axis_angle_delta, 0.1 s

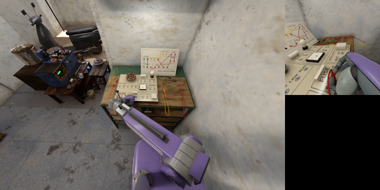R 538 297 925, 75 0 -66, 0 -100 0, 0, tips 19 36 104, 19 56 103, 7 32 72, -8 28 65, -17 31 57. Base. Head 2 55. Camera 27 175 1666, 58 2 -82, 4 -100 0

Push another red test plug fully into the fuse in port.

position: 0.0 0.0 -0.5; rotation: -0.27 0.95 0.13 0.1; thumb: 0.1 1.8 -1.2; index: 0.4 -1.7 -1.3; middle: 0.0 0.0 -0.1; ring: 0.0 0.0 -0.3; little: 0.1 0.0 0.1
